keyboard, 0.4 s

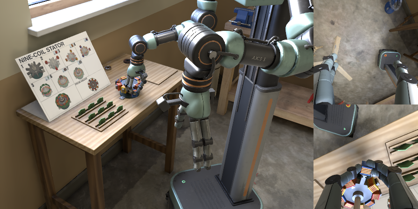R -75 763 1287, -5 100 2, -80 -3 -60, 14, tips 0 -18 145, 12 9 145, -12 19 147. L 92 460 555, 0 100 0, -29 0 96, 126, tips 0 75 145, 12 -74 147, -12 -74 147. Base. Camera 835, 2 54 84, 100 -4 0

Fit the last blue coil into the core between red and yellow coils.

R> w1 x14
